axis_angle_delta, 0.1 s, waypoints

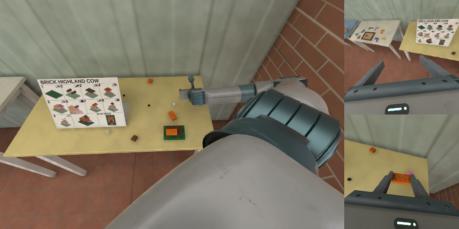R 519 -558 118, 66 -43 -62, -55 -83 0, 62. L 462 397 594, 68 -3 -73, -24 -95 -18, 128. Base. Head -43 55. Camera 106 -49 780, 42 -39 -82, -68 -73 0

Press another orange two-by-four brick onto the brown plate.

right position: -3.9 8.2 0.5; rotation: 0.00 -0.04 1.00 1.1; gripper: 5.2
left position: 0.0 0.0 0.0; rotation: -0.13 -0.85 -0.50 0.1
base: 0.0 0.0 0.1
head: 0.2 0.0
